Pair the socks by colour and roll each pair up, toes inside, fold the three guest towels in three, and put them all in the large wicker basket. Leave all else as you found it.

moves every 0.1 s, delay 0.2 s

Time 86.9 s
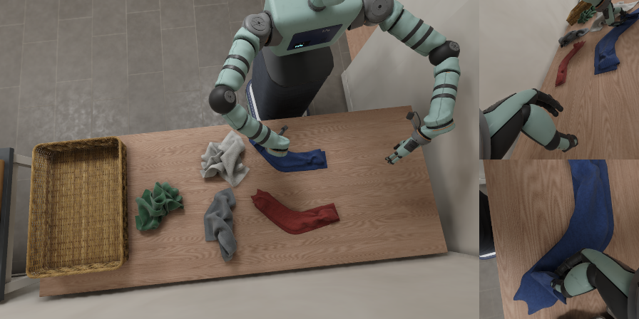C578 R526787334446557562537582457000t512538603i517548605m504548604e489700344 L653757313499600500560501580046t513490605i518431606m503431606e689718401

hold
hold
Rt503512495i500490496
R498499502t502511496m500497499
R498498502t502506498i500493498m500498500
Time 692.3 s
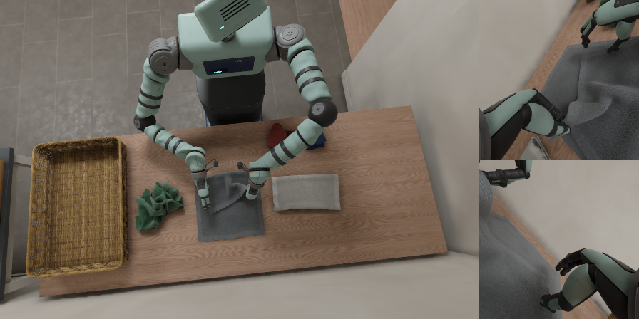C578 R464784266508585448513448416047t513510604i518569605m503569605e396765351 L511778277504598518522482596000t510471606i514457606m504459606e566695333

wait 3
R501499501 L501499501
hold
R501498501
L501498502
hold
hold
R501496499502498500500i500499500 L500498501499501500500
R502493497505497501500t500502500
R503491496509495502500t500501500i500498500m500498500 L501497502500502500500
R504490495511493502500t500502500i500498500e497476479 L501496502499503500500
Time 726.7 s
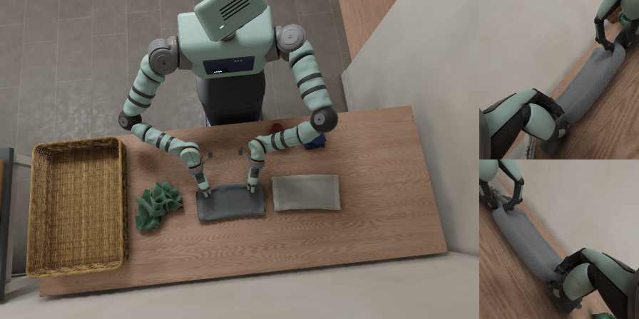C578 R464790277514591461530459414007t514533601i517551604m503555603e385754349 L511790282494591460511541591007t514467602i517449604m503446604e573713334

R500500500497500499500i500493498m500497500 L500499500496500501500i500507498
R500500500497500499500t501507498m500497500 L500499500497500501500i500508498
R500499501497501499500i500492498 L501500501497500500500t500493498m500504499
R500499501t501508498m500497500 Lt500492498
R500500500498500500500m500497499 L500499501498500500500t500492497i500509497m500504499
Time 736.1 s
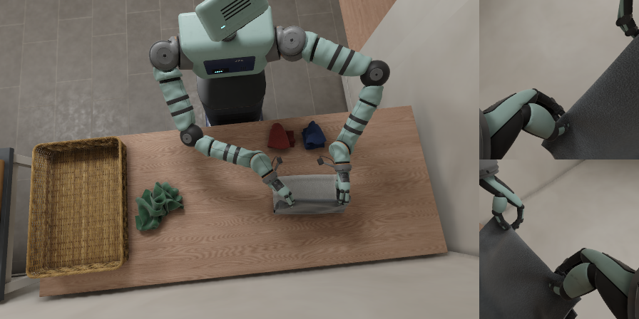C578 R549758265541569441540428443003t514534603i517549605m504550604e451747330 L597759267504569427496573569004t515466602i519450605m504449605e615704373

R498506517504502503500e501505503 L498506517506500500500
R498507516505502503500 L498507517506500500500
R499508515505501503500 L498507515506500500500
R499509515504501503500 L499509514505500500500
R499510514504502503500 L499509513505500501500t500490496
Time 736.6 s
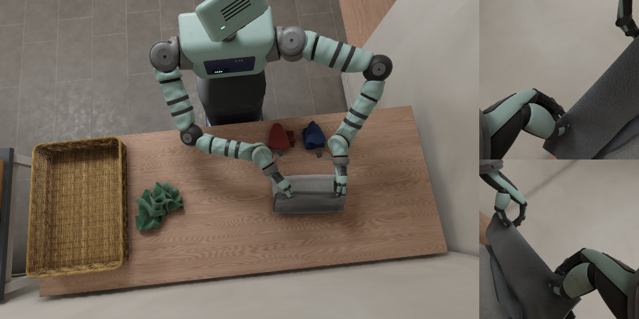C578 R548763274536576446542435436004t514533603i517549605m504550604e450750332 L597764276504576435496565576004t515466603i519450605m504449605e617702378

R499511514504501503500 L498510513505500501500
R498511513504501502500 L498511513505501500500
R498511512505501502500 L499511512505501500500
R499511511505501503500 L499511511505500500500
R499511509504501503500 L499511509505500500500
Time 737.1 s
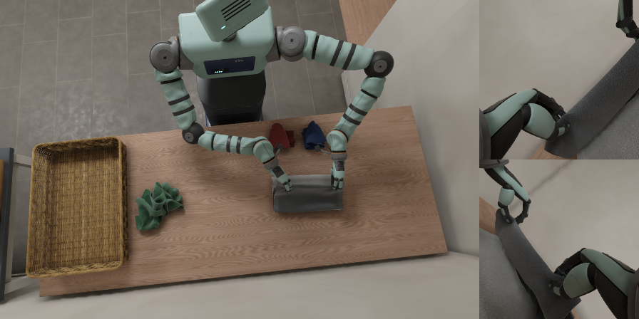C578 R548771281530582451543443430004t514533603i517549605m504550604e451755335 L596771283502582442496558582004t515467603i519450605m504450605e618702380

R499511508504502502500 L499510508505500500500e498498495
R499510508504502502500 L499510507505500500500e498499495
R498510507504501503500 L498509506505500500500
R498511506505501503500 L498510506505500500500
R499510505505501502500 L499509505505500500500
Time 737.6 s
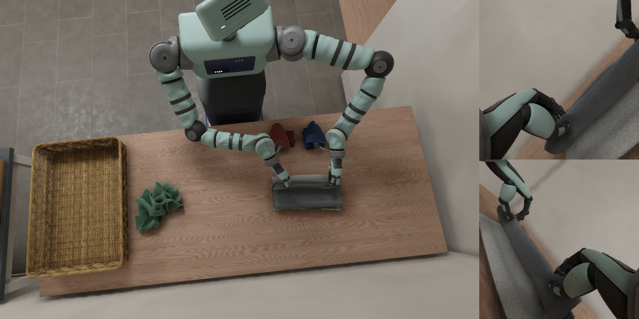C578 R548778286525587458544451425004t514533603i517549605m504550604e453757338 L596778287502587451496549587004t515467603i519450605m504450604e617702379

R500509505504501502500e504499500 L499509504505500500500
R499506504503501502500e504498500 L499507503504500500500
R499504502502501502500e503499501 L499504502503500500500
Re503498500 L499501501
R499499501501500500500
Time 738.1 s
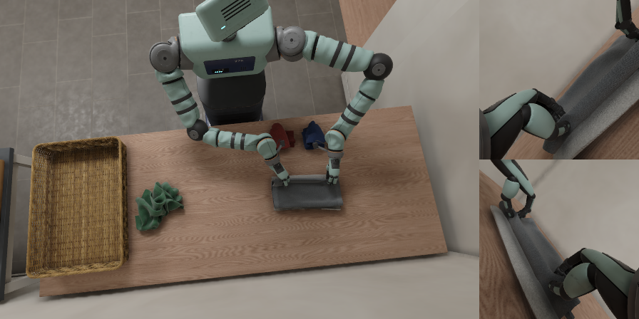C578 R547784288520591464544459421004t514533603i517549605m504549604e455758339 L596784289502591458495542591004t515467603i519450605m504450604e617702377

hold
hold
L499498501
L499497501501500500500t500490496
R499497501t500508498i501493498m500498500 L498497501t500491497i499509497m500503499
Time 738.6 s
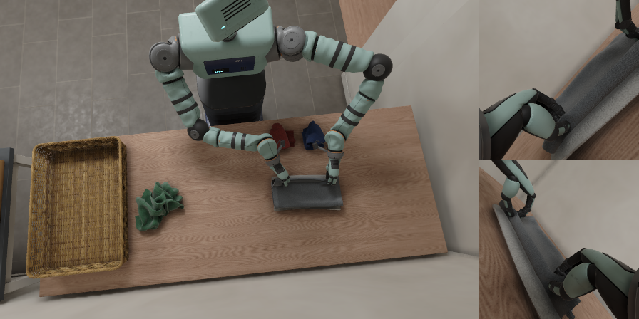C578 R548784288520592465545460420004t514533603i517549605m504549604e455757339 L596784290502591459496541591004t515467603i519451605m504450604e617703377

Rt499499500i501500500m499501501 L498497501501499500500i499508497
R499497502501500500500t499494501i501504500m499503501 L498497501t499495499i499505499m500501500
R498497502501500501500t498493501i500504500m499503501 L498496501502500500500t499502500i499500500m500498500
R498496502501500501500t499490501i500507500m500506500 Lt498509501i499494501m500494501
R499496502501500501500t499495500i500503500m500503500 L498496502502500499500t498507501i500496500m500497501
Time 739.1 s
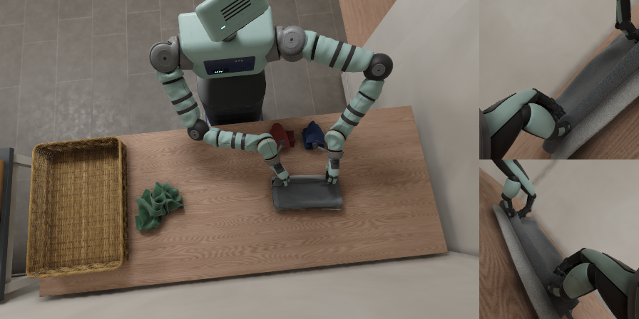C578 R547784288519592466545461420011t513528604i518552605m503552605e455757339 L596784290502592461495539592006t514468604i518450605m504449605e616701377

R499497502502500501500t500493500i500506500m500507500 Lt499512501i500490500m500493501
R498497502t500498500i500502500m500502500 L499497503502500500500t500504500i500497500m500498500
R498497503502500500500t500494500i500507500m500507500 L499496503502500500500t500507500i500493500m500494500
R498497504502500501500t500498500i500502500m500502500 L499496504502500500500t500501500i500499500m500499500
R498496504502500502500t500493500i500507500m500507500 L499497504503500500500t500506500i500494500m500493500
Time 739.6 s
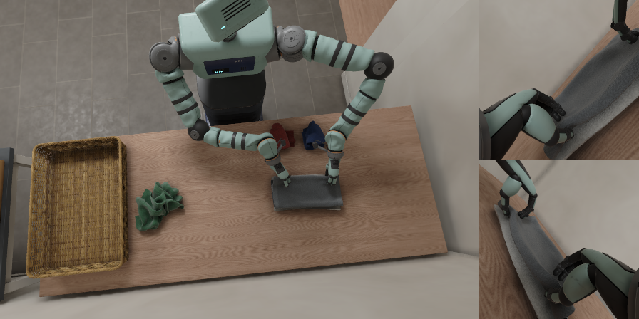C578 R547783289518593469545464418025t513520604i518558605m503558605e455757339 L595783291502594465495535593024t513479604i518442605m504443605e616699377

R497496503503500501500t500498500i500502500m500502500 L499496504503500500500t500501500i500499500m500498500
R498494503503500501500t500493500i500506500m500506500e501494496 L498494503503500500500t500507500i500493500m500493500
R498491502503500502500t500498500i500502500m500502500e502491494 L498491502503500500500t500502500i500499500m500499500
R498484501503500502500t500495500i500505500m500505500e504490494 L499483501504500501500t500506500i500494500m500494500
R499477501504500502500t500498500i500502500m500502500e505489494 L500476501505500500500t500501500i500499500m500499500
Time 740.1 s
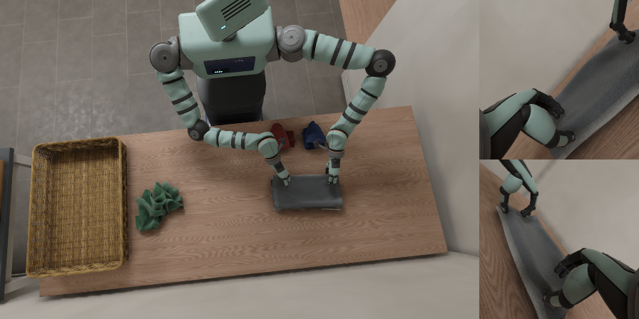C578 R546781290515595474546470417039t512514604i518565605m503565605e456755337 L595781292502595470495530595037t512485605i518436605m504436606e616696378

R499474502503500502500t500497500i500503500m500503500e504484491 L499474501504500500500t500504500i500496500m500496500
R498474501502500501500e501482489 L498475501503500500500e499487506
R494478500e498487491 L495479500501501500500e500494505
R489481499t500498500i500501500e494494494 L491483498500502500500e499496501
R482483497499501500500e488499494 L484484496500503500500e498497497
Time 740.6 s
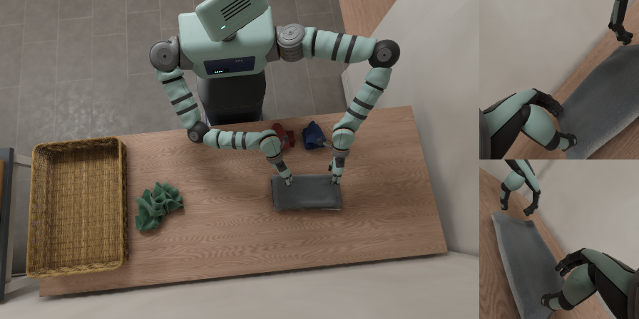C578 R545769291512597478547475415045t512511604i518568605m503568605e456748333 L595769292501597476495524597044t512489605i518432605m504432606e615688381

R475484495i500501500m500501500 L477485494500504500500e497497494
R469485493499501499500e475500492 L470486492500505499500e494496487
R464485492499501499500e467494488 L466485491500505500500
R459486492498501499500e463495489 L462486490500506500500
R456486492498502499500e463499494 L459487489500507500500
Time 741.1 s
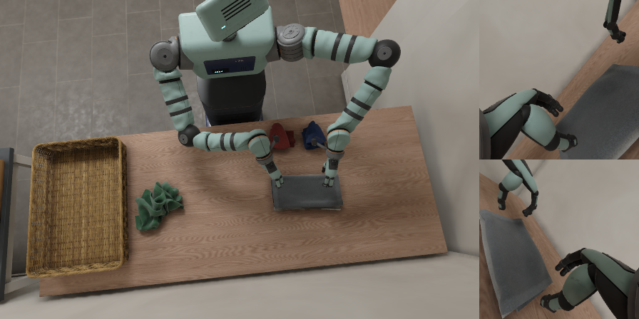C578 R531761287513596477546473415047t512509604i518569605m503569605e444748328 L582762288499597476503524597045t512489605i518432605m504432606e612685377

R453487492499502499500 L456489490500507500500
R452487492498502499500i500501500 L455489490500507500500
R451488492498502500500 L454491490500507500500
R451489493498502500500m500501500 L454491490499507500500m500501500
R452490494498502499500 L456493491500506501500e476496474
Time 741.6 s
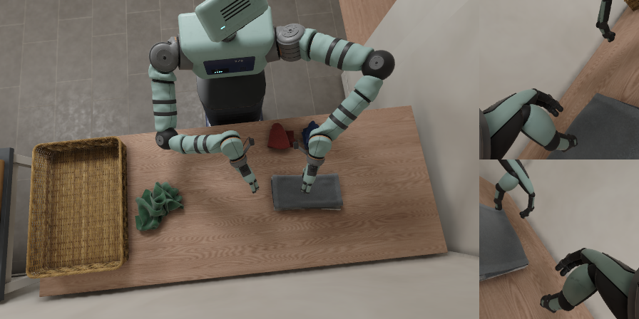C578 R506754282514595472542469415048t512509604i518570605m503569605e422748327 L558756282497597477516524596045t512489605i518432605m504432606e603681364

R454490495498502499500 L457495492500506501500e475494476
R457490497498502499500 L459496494499506500500
R460491499498502499500t500499500e465493511 L462497496499505500500t500499500i500501500
R462491500498502500500 L464499496500504500500
R463492500498502500500i500501500 L464500497500504500500
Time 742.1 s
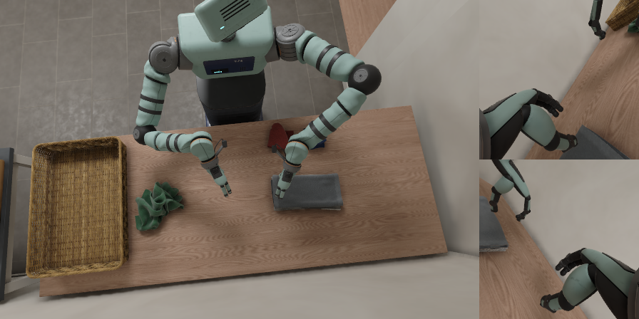C578 R481749279515593468539464415048t512509604i518570605m503570605e400747333 L534754277494597477526524593045t512490604i518432605m504433606e591679351

R462492500498502499500 L463500497500504500500
R461492501498502499500t501499500m500501500 L463501497500504500500
R462492501498502499500 L463502496499504501500e473503484
R462493502498502499500 L463503497499503501500t500499500m500501500e471505484
R462493503497502500500t500499500 L463503498500503500500
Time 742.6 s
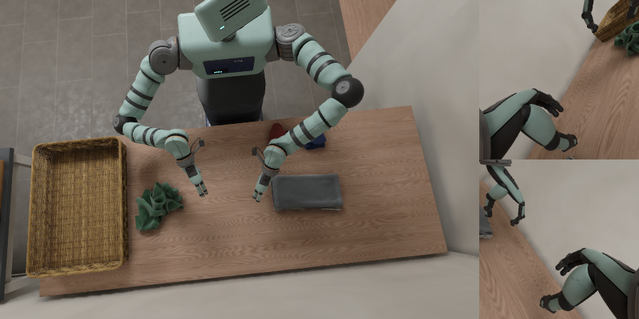C578 R460745278516592464535460415050t513508605i518571605m503571605e382743343 L513756274492597478533524591044t512489605i518433605m504433606e577680342

R462493502497503500500i500501500 L462504498500504500500
R462493502497503499500 L462505497499504500500i500501500
R462494503497502499500m500501500 L463506498499503501500
R462494504497502499500 L463507498500503501500e467511490
R462494505497503499500t500499500 L462508498500503500500t500499500m500501500
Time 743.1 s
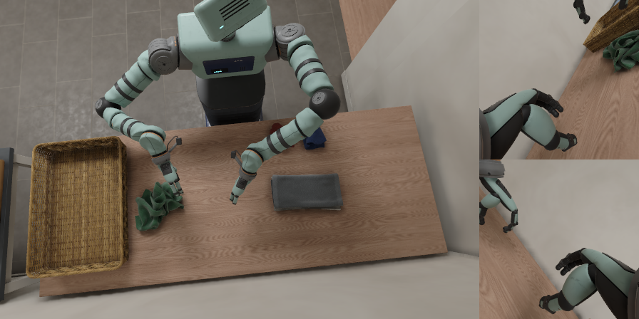C578 R438742279516589458531455416051t513507605i518571605m503571605e367737359 L492759272491597478539524589042t512488605i518433605m504433606e561685335

R461495506497503499500 L462509499499503500500
R463496506497503500500 L463509499499503501500
R471497505498503500500e491497523 L470508499
R480497504498502500500 L480506500500501500500
R490498502499501500500 L490502501
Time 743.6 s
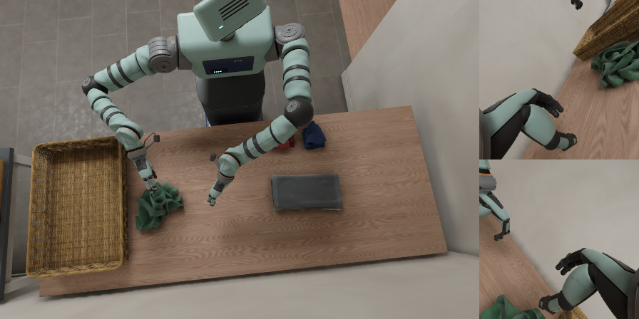C578 R417740281515587453526450417052t513507605i518572605m503572605e358731375 L471765270489597479543524587041t513488605i518434605m504434606e544692331

hold
R501498502
R501498502
hold
hold
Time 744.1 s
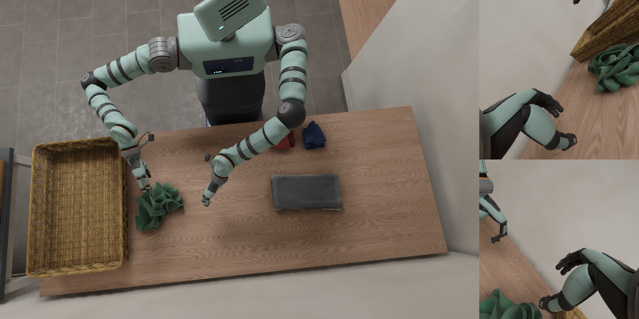C578 R414740281515586452525450417052t513507605i518572605m503572605e357731378 L469766270489597479544523587041t513488605i518434605m504434606e541693331

R502499501 L502499501
R503499501 L503499501
hold
hold
hold
B500499500
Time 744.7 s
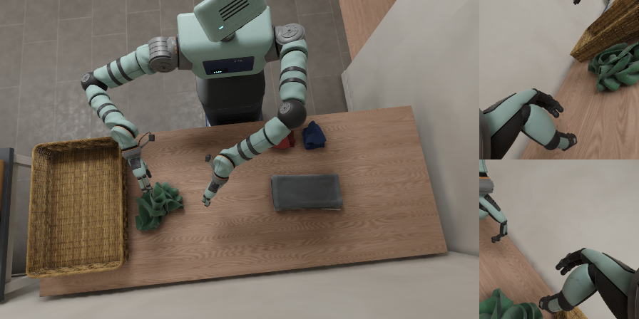C578 R415740281515586452525450417052t513507605i518572605m503572605e357731377 L469766270489597479544523587041t513488605i518434605m504434606e541693331

B500491500
B500476500
B500462500
B500452500
B500448500
B500451500
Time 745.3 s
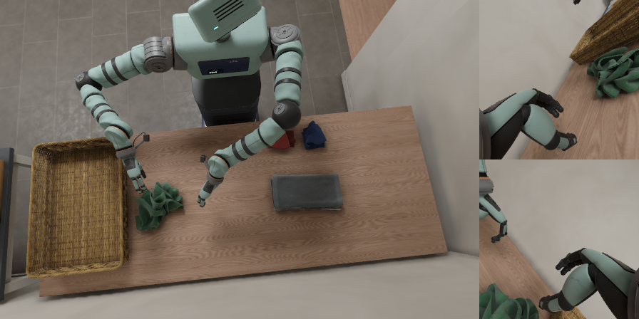C578 R404740280514586452525450417052t513507605i518572605m503572605e342731376 L458766269489597479544524587041t513488605i518434605m504434606e526693329

B500460500
B500475500
B500490500
hold
hold
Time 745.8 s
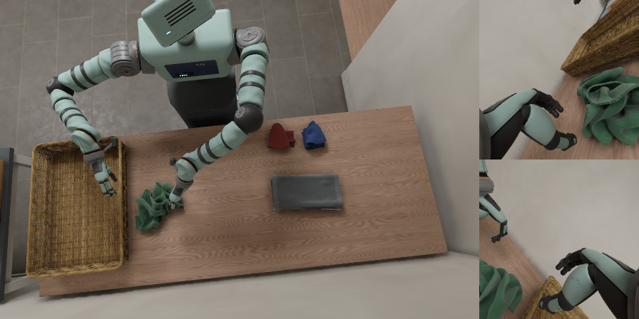C578 R380741277515586452525450417052t513507605i518572605m503572605e324731373 L435766266490597479544523587041t513488605i518434605m504434606e509693327

hold
hold
hold
hold
hold
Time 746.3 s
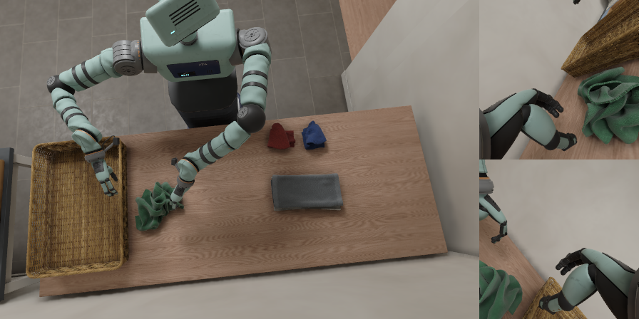C578 R382740278515586452525450417052t513507605i518572605m503572605e324731374 L436766267489597479544523587041t513488605i518434605m504434606e508693328

hold
hold
L503500501501500503500i500501500
L506501500503501507500m500501500
L509503500505501511500t500495500i500503500m500502500
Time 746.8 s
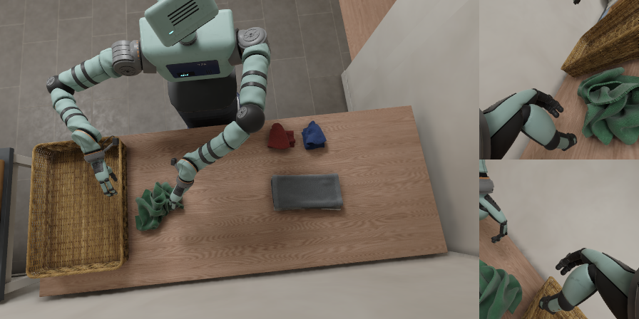C578 R382740278515586452525450417052t513507605i518572605m503572605e324731374 L436766267489597479544524587041t513488605i518434605m504434606e510693327

L511505499505501514500t500499500i500501500m500501500
L511506498505501514500t500495499i500503499m500502499
L509506498506501514500t500501500i500501500m500500499
L507507499506501514500t500501500
L506507499505501513500t500501500m500500501
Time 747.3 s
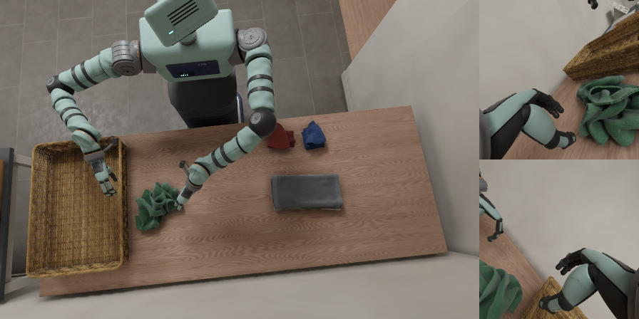C578 R382740278515586452525450417052t513507605i518572605m503572605e324731374 L440769266467594488540525588035t513484604i518437605m504436605e522703326

L505508498504502512500
L504508498504502512500m500499500
L503508498504501512500m500501500
L503509498504501512500i500501500
L500510498504501512500
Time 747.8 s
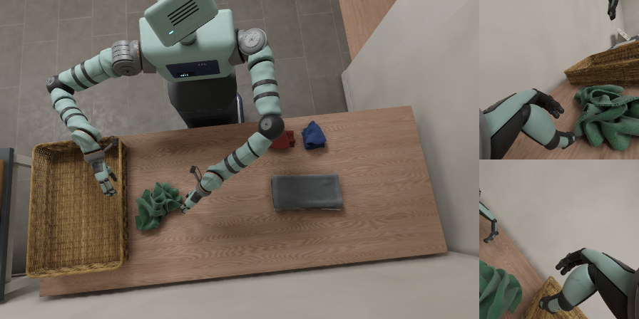C578 R382740278515586452525450417052t513507605i518572605m503572605e324731374 L442774264445584498536526590036t513485604i518436605m504436605e528714327

L498511497504501512500
L497512496504501511500t500499500
L495511497504501509500t500500501m500501500
L494509497502501507500t500499500
L495507498501500504500t500500501
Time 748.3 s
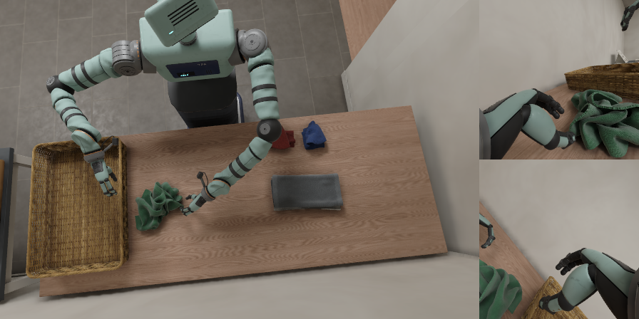C578 R382740278515586452525450417052t513507605i518572605m503572605e324731374 L440780262429570506533526591035t513485604i518437605m504437606e524724328

L495505498t500499500i500501500
L494504498t500499500m500501500
L494504499
L494504499
L494503499
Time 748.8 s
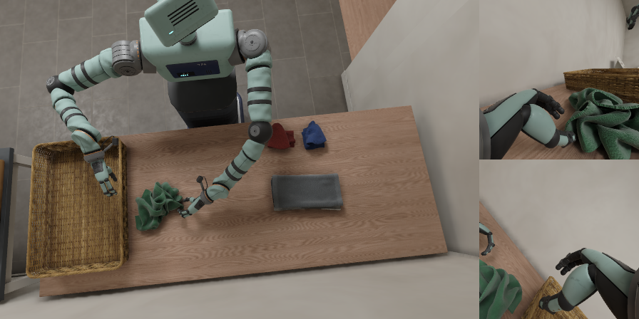C578 R382740278515586452525450417052t513507605i518572605m503572605e324731374 L436785260425566508532526591033t513484605i518438605m504438606e517728328

L494501499
L495499500
L497499501
hold
hold
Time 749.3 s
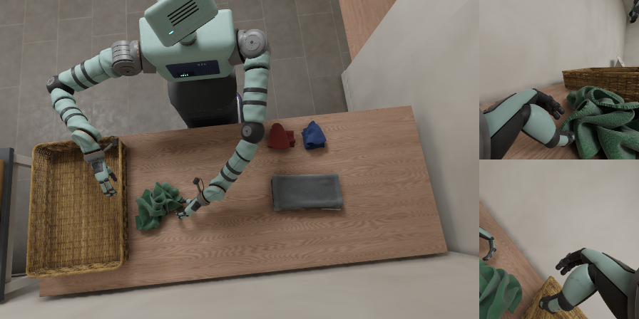C578 R382740278515586452525450417052t513507605i518572605m503572605e324731374 L433786259425566507532526591032t513483605i518438605m504439605e511730329

hold
Lt500499500i500501500m500501500
hold
L500498502t500498500
L500498503t500493499i500504499m500502499
Lt500498500i500502500m500503500
L501499503t500497500i500502500m500501500
Lt500493499i500504500m500503500
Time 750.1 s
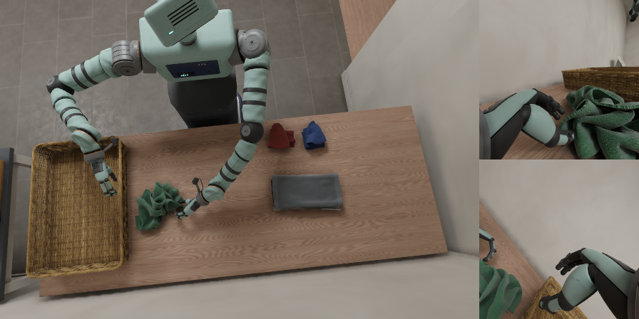C578 R382740278515586452525450417052t513507605i518572605m503572605e324731374 L433787259425566507532526591027t513480604i518441605m504440605e511730329

L501498503t500497500i500504500m500504500
L501498504t500496500i500504500m500505500
Lt500501500i500501500m499500500
Lt500492498i500505499m500502499
L501498503t501485495i500510497m500505498
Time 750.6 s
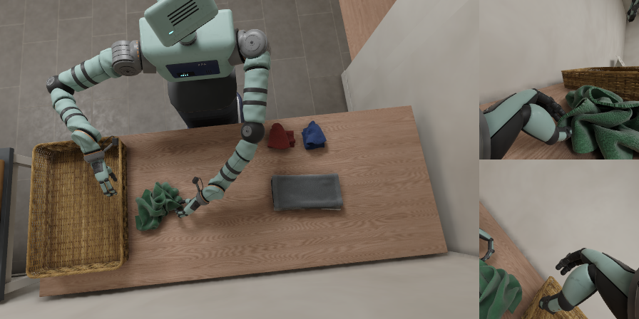C578 R382740278515586452525450417052t513507605i518572605m503572605e324731374 L432787260425566507532526591017t513475604i518445605m504445605e512730329

L501499503t502482494i500511496m500506498
L502499503m500505498
Lt501491497i499506498m500503499
L501498503
L501498503t501491497i499507498m500502500
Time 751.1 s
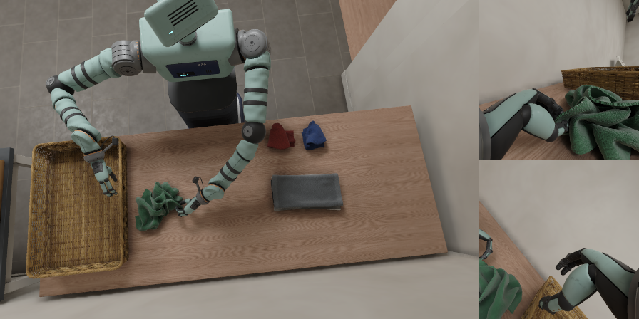C578 R382740278515586452525450417052t513507605i518572605m503572605e324731374 L433787260425566507532526591001t514465601i518451603m503450603e513730329

L501498503i500508498m500503500
Lt501490496i500509497
Lm500504499
L502498502t501489496i500510497
hold
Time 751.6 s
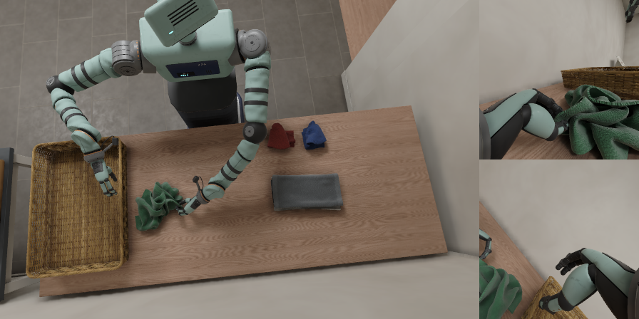C578 R382740278515586452525450417052t513507605i518572605m503572605e324731374 L433787261425566507532526591001t513465602i517451604m503451604e514730329

hold
Lt501487495i499510496m500504499
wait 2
R501498502 L501495502499500500500i499511496m501504498
R501498503499500500500 L501491502499500499500
R501497503 L501487502498500498500
